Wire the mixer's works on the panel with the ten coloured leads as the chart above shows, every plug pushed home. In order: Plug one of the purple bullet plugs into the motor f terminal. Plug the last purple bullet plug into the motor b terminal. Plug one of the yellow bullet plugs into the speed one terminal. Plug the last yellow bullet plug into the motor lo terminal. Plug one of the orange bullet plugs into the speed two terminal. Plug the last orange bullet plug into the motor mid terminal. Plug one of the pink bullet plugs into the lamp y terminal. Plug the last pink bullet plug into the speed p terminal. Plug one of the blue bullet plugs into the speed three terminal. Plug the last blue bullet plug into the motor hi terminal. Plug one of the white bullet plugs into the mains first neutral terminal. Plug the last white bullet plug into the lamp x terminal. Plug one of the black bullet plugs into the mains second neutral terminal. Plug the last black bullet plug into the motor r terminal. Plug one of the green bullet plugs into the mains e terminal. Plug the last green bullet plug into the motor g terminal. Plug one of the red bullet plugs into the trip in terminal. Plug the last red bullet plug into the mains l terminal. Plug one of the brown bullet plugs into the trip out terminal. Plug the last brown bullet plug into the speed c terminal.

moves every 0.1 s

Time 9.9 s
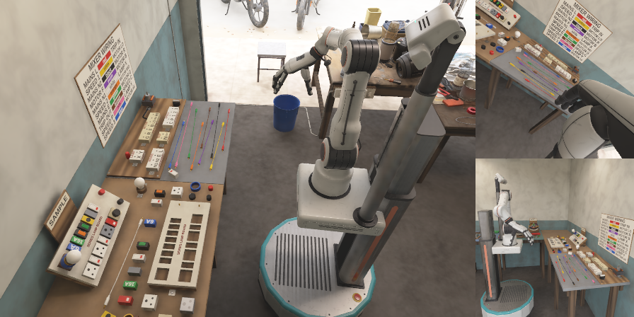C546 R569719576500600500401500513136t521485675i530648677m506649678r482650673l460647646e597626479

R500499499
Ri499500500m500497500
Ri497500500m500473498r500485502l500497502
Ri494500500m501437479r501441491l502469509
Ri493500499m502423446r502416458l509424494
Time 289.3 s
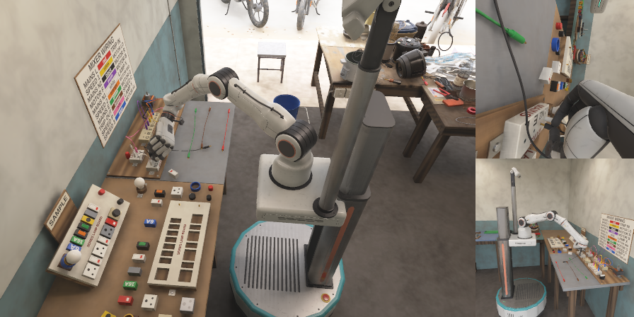C546 R398770519428556459550500413000t523553655i526576658m510564589r486561579l468559572e489672517

R505499501
hold
hold
R503500501500500500500t504520489i504480487r500500501
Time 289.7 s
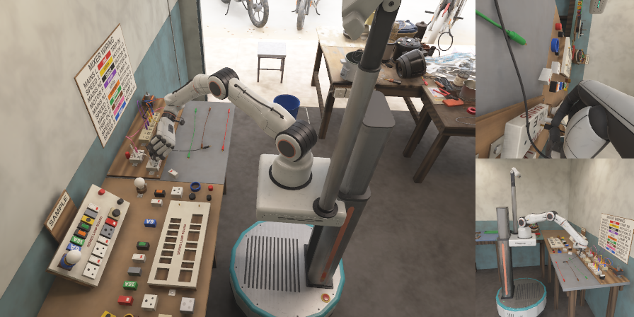C546 R398770519428556458550499413000t522553655i526576658m510564589r486561579l468559572e489672517

R504501502t506529483i506472480
R504503502t507531481i507470478
R502505501t507531481i507470477r500500499
R502507501t507531480i507469476
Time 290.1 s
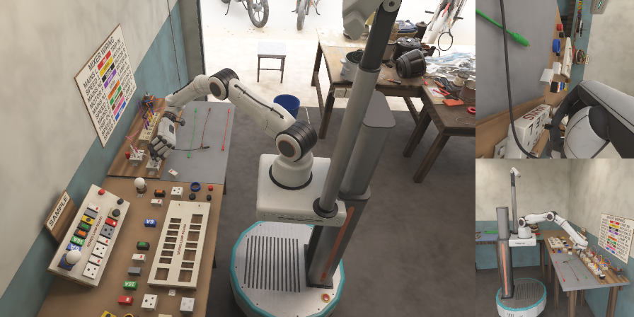C546 R399772520428555458550499413000t522554655i526577659m510564589r486561580l468559572e489673518

R503509502
R503510502
R503509502
R503511503
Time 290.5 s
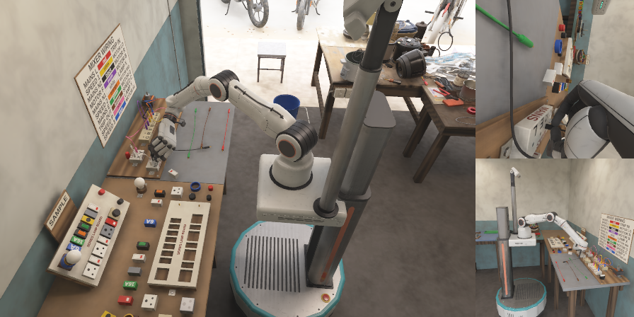C546 R399773520428555458550499413000t521554655i526577659m510564589r486561579l468559572e489675518

R503513503
hold
R502511501
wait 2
R501505500t509526484i507471478m500500501r500500501l501499501
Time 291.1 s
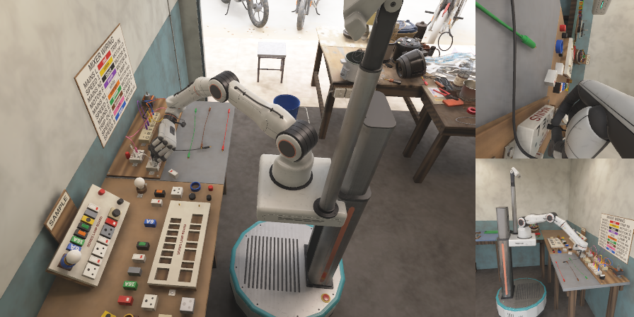C546 R399774520428555458550499413000t519555654i526578659m510564589r486561579l468559572e489676518

R500501500t507513492i503485488m500497505r500497504l501499502
R500501500t505497499i500503496m499500508r500499507l501498506
R502500501t505491501i499509498m499499509r500498508l501498507
R510496505t504489501i499510498m500500507
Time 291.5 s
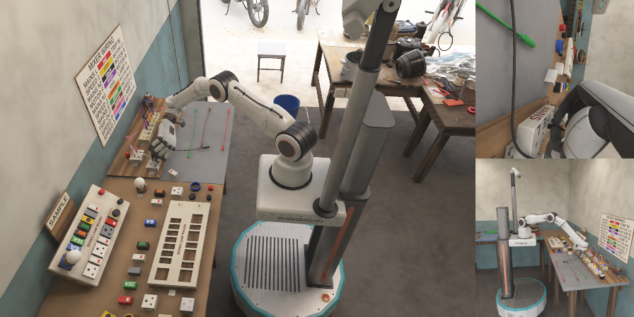C546 R399775521428556458550499413000t524553653i526581656m509562597r486559586l469557578e489676518

R519489511t501492501i499508500m500500503
R530481517502500497500t500498500i500502500m500500503r500500503l500500502
R536476521505500492500m500499505l500500502
R534477520509502484500r500500503l500500502
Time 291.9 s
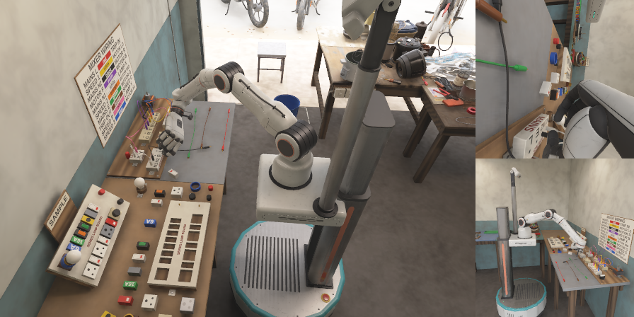C546 R411768528431561461549499413008t524545654i525588656m509561602r486558591l469556581e495666520

R528483516513504477500m500500503r500500502l501500502
R523487512514505473500r500499502l501500502
R522489511514505472500r500499502
R522492513514506471500l500499501
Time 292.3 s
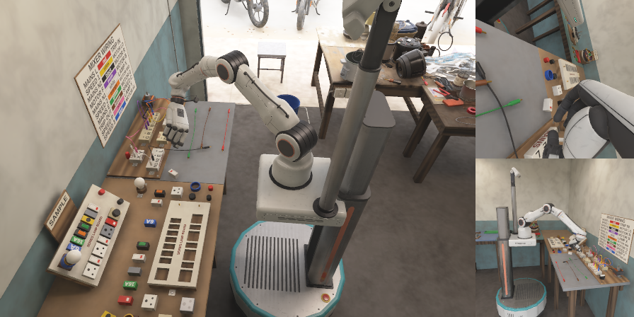C546 R422764535452585477543499410008t524546654i525588657m509561605r486558593l470556583e497653515

R522494514513507472500l500499501
R524496514512507472500
R525498515511507472500
R527502517510508471500
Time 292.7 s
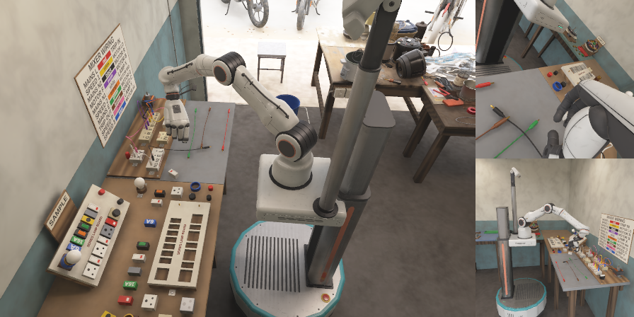C546 R434762542490599497533500406008t524546654i525588657m509561605r486557594l469555584e494655512

R530508519509508472500
R530517519507506479500
R527523517504504486500
R518523511502502493500
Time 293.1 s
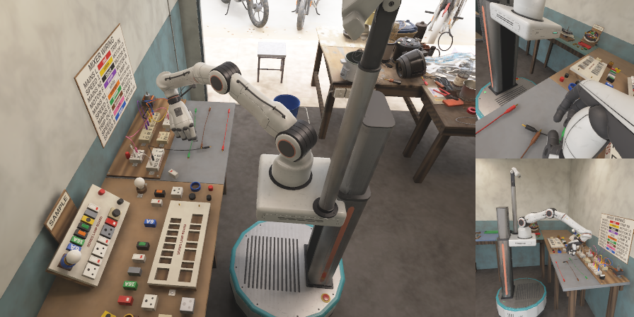C546 R450769552528596506522500402008t524546654i525588657m509561605r486557594l469555584e490667516

R509519504
R503510500
hold
hold
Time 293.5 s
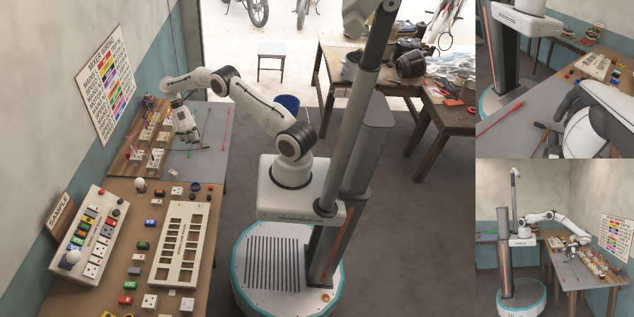C546 R452774554529595507521501402008t524546654i525588657m509561605r486557594l469555584e490670518

hold
R507507496501500502500
R514515494502499504500
R518521494504497507500
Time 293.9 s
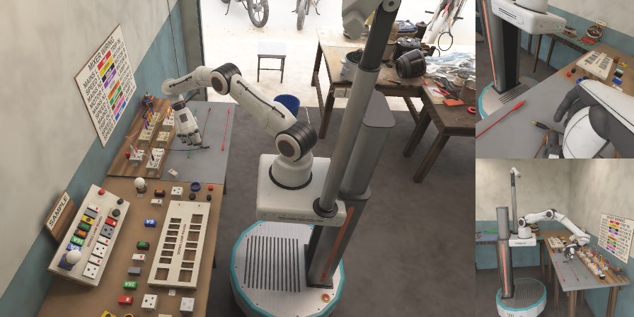C546 R455778552527596509522503402008t524546654i525588657m509561605r486557594l469555584e491666517

R518524494505496510500
R513522495503497508500
R505515498
R501508499
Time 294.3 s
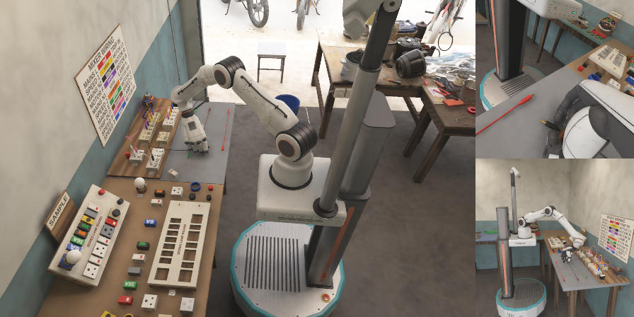C546 R459788551517598514525510404007t524546654i525588656m509561605r486557594l469555585e494660517

hold
hold
R500502500501500500500t500502500i499500501
Rt500504500i500497501
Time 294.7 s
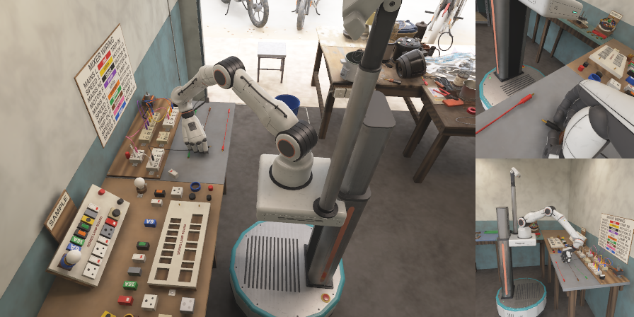C546 R459788551517598514526510404007t524546654i525587655m509561605r486557594l469555585e494660517

Rt500504500
Rt500504500
Rt500503500i500497501
Rt500503500
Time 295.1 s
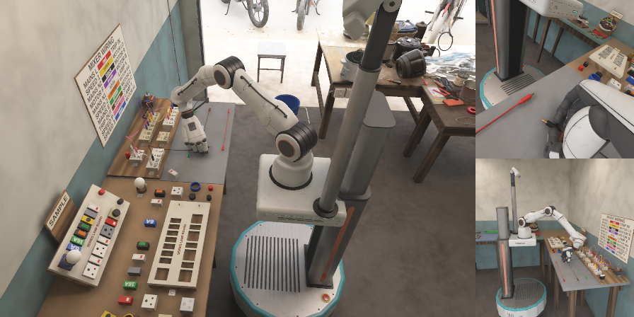C546 R459788551517598514526510404000t525551655i526584655m509561605r486557594l469555584e494660517

Rt500503500i500497502
Rt500503500i500497502
Rt500503500i500497501
Rt500499500i500501501
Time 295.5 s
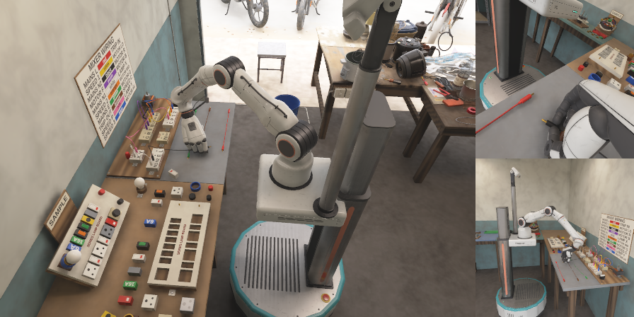C546 R459788551516598514526510404000t525553655i526581656m509561605r486557594l469555584e494660517

Rt500502498i500499499m500501499r500500498l501500499
Rt500504497i500497498m500500496r500500496l501501496
Rt501506497i501495498m500500495r500500496
R501499500t501505498m500500495r500500496l501501496
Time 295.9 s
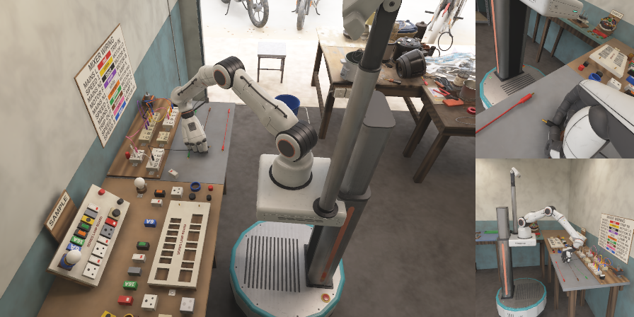C546 R459788551516598514526510404000t524554654i526580655m509562603r486557591l470556582e494660517

R501496500m500500495r500500496l501501497
R501494500t500504499i500497500m500500496r500500496l501501497
R501491499t500502499m500500496r500501496l500501497
R501488499t500501500i500499500m500500496r500501496l500501497
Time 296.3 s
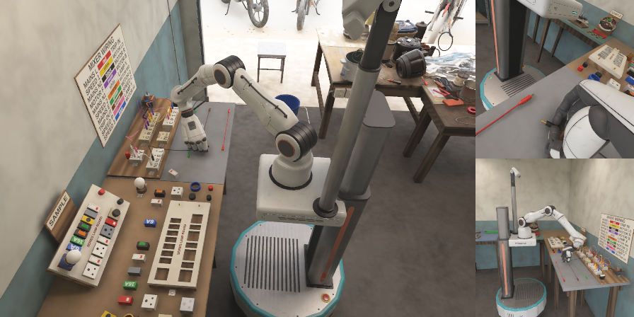C546 R459786551517598515525510404000t525555654i526580656m509562596r486557586l470557577e494659516

R501486499m500501496l500501497
R501485499i500498499m500501498r499502498
R501485499m500501500l500499500
R500489500l500500501
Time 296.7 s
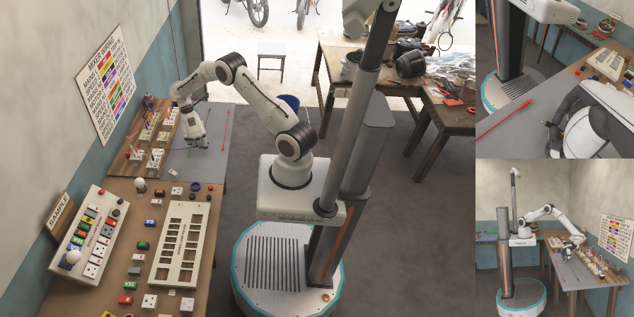C546 R459781551516598515526510404000t524554654i526580656m509563592r486559583l470558575e496655515

Rm500500501
Rr500500501
Rl501500500
hold
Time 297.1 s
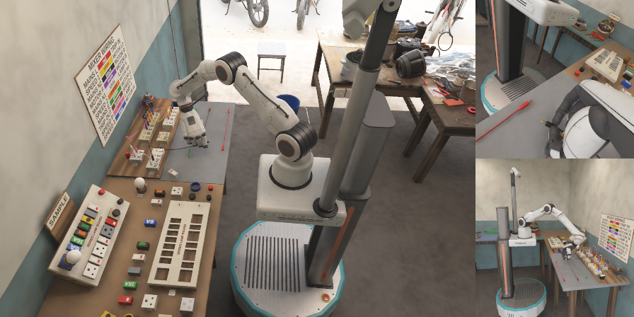C546 R459779551517597515525510404000t524554654i526580656m509563593r486559584l469558576e496655515

R500495499t501504499i501496498
R498485498t501506498i501494497m500501499r500501498l500500499
R489474496500503503500m500501497r500501497l500501498
R476466494499508509500r500501497l500501497
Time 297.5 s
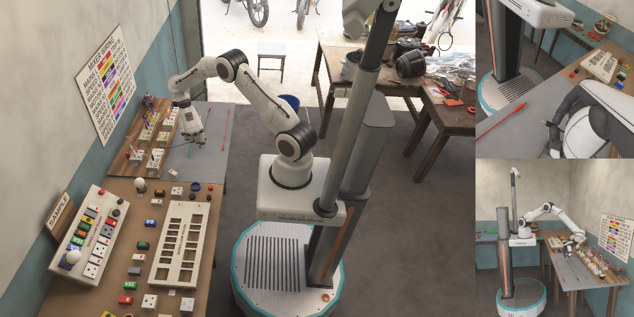C546 R455771550514598514522511403000t525555654i526580656m509564591r486560582l469559574e497652513

R467466493499513515500t501507497i502492496m500500497r500501497
R464470494500516520500t501508496i502491495
R465477494501516523500t501510495i502490494
R466482495502515525500t501511495i502488494
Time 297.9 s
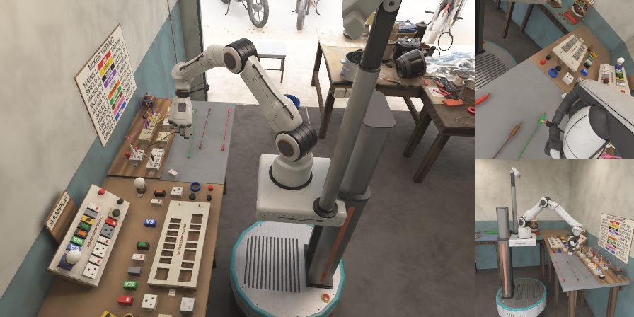C546 R438760548487598515496515401000t525555654i526579656m509563589r486561580l469559572e504640509

R467485496504515525500t501513494i502487493m500501500
R467486498506515524500
R468488499508514524500t502514493
R468490501510513524500i503487492
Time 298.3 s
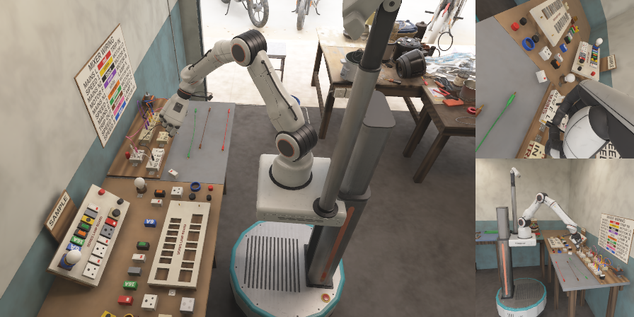C546 R421754548459586530469518407000t525555654i526579656m509564589r486561580l469559572e511630503

R469491503511513522500
R471492505512512519500
R473494507512510517500
R472496511512509515500
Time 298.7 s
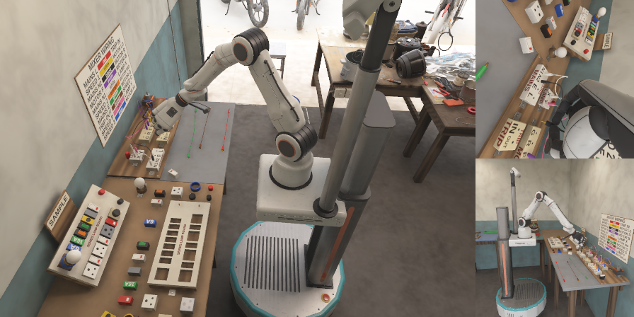C546 R407749552446566552448522417000t525555654i527579656m509564589r486561580l469559572e513626498

R468497514512508514500
R466498517510507512500
R460500525507505508500
R456503532504502504500
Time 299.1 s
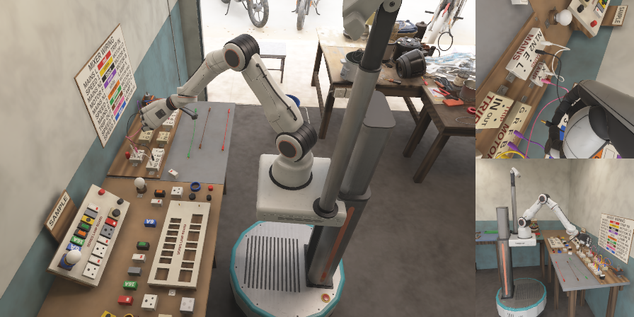C546 R390748563443552564437524426000t525555654i527579656m509564589r486561580l469559572e505632499

R457513532
R464525529
R479536517
R495539505
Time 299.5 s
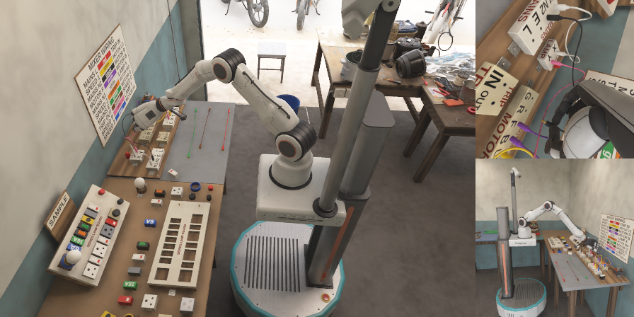C546 R377758573443552564437524426000t525555654i527579656m509564589r486561580l469559572e495648507

R503532498
R504521497
R503510498
Rt501508496i501490494m500500499r499501499
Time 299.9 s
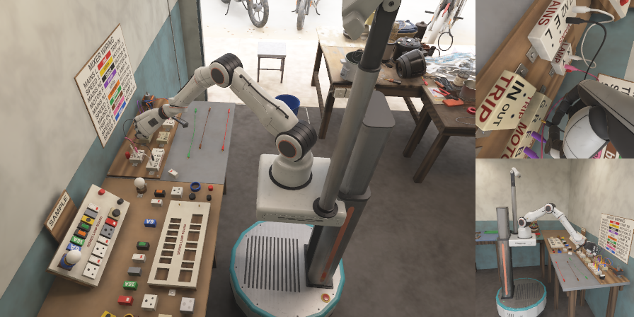C546 R378768572442551564438524426000t525555654i527579656m509564589r486561580l469559572e492654509

R501499499t500504498i500494496l500501499
hold
hold
R498502499l501499500
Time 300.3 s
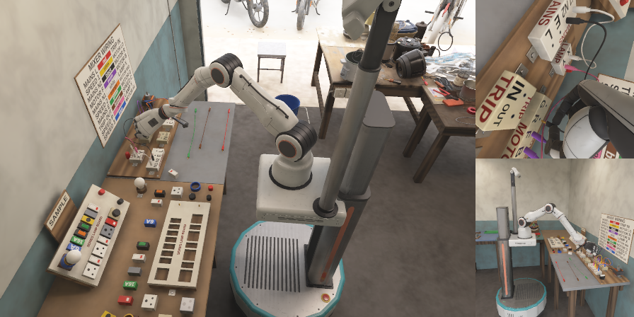C546 R378768572442550564438524426000t525555654i526579656m509564588r485561579l468560572e492654509

R496504499
R495504500
R496502500
R497502500
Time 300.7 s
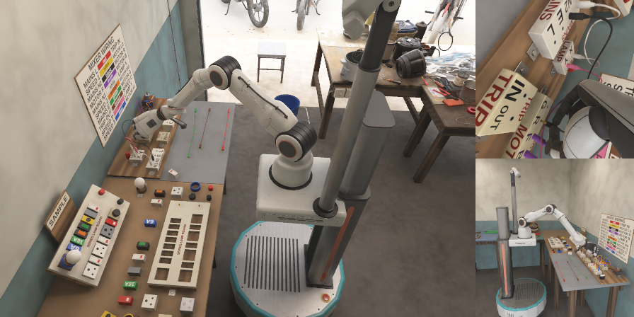C546 R375770572443551564438524426000t524555654i526579656m509564588r485561579l469559572e491656510

R498502500t501506498i501493496
R502502500t502508497i502492495m500500501
R505501499t502510495i502491495
R506501499t502511495i502490495
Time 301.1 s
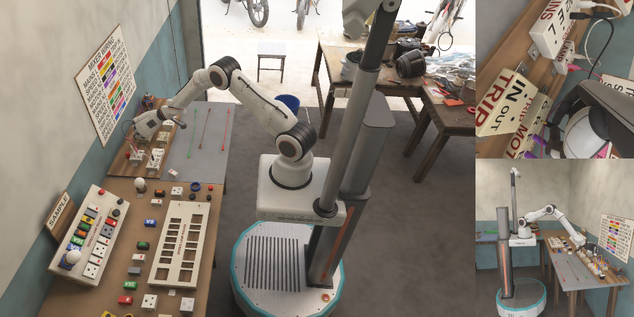C546 R376771572442550564438524425000t524555654i526579656m509564589r485561579l469559572e490657510

R505501499t502513494i502488494
R505500499498500502500t503514493i502487493
R506499499494500503500t503512494i502488494
R506499500491500505500t503514493i503487492
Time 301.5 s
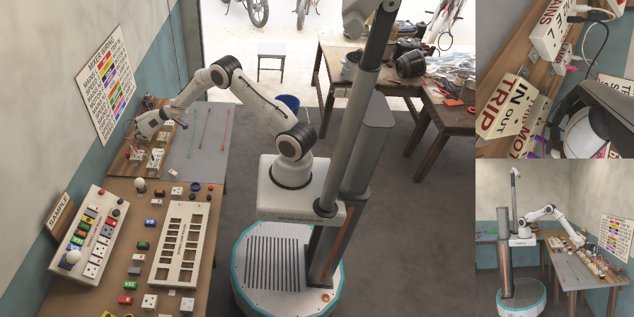C546 R377771572441552561437517424000t523555654i526579656m509564589r485561579l469559572e491657511

R506499500490501506500
R507499499489500507500
R507500499489500508500
R505500500493500506500
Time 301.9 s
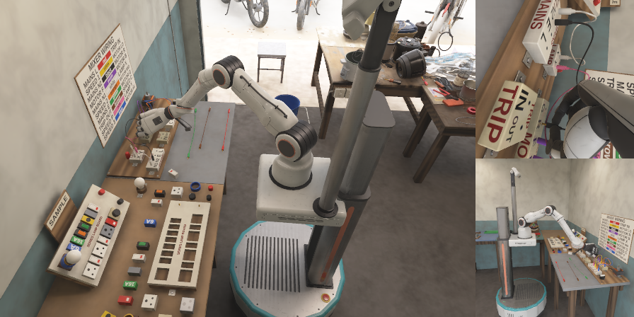C546 R379771572436555554435499424000t523556654i527580657m509564589r485561579l469559572e493659515

hold
Ri502486492
hold
hold
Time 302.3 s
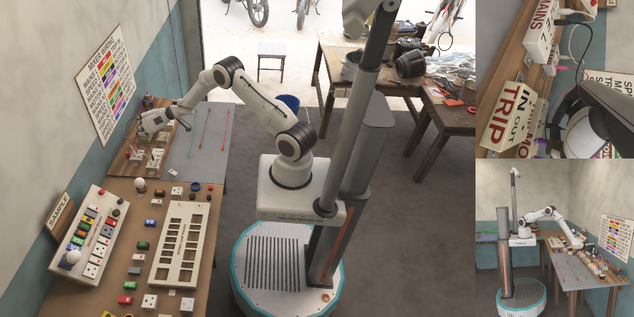C546 R379771572435554553436498423000t523556654i527580657m509564589r485561579l469559572e494660516

R501500498
R500500498
R499500499
R499501499
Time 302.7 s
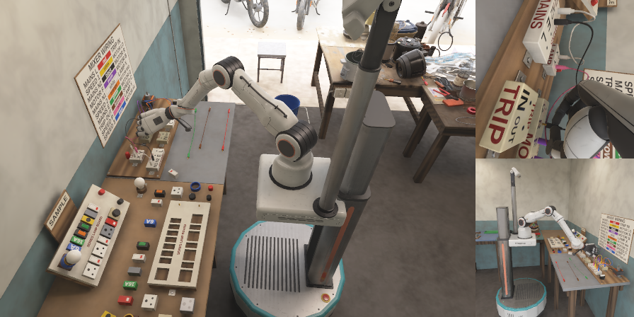C546 R379771572435555553436498423000t523555654i527580657m509564589r485561579l469559572e493660516

hold
R501501498
R502501498
R503501498
